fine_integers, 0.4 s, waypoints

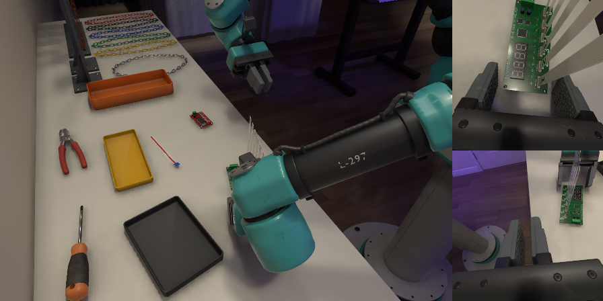R 634 -191 162, -13 90 -41, 99 14 0, 12. L 740 35 24, -12 -77 -62, -99 16 -1, 72. Camera 912 395 517, -23 -72 -66, -95 30 1
63419,-19119,16224,-13836,-15981,-8931,1200,73971,3491,2369,15282,-17964,7435,7186

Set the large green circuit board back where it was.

63419,-19119,16222,-13837,-15981,-8932,1200,75011,10213,9758,15274,-17967,7462,7186
